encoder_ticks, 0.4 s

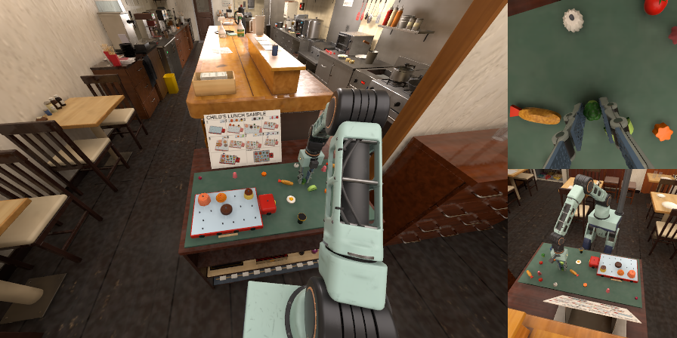R joints 5 51 -2 84 2 45 -21, 599 -68 42, 0 0 -100, 23 -97 0, 26. Torso joints 369. Base. Camera 1 142 707, 70 6 -71, 8 -100 0
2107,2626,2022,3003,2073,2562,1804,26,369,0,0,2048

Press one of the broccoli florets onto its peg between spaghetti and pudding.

2103,2604,2022,3010,2073,2578,1808,0,369,0,0,2048
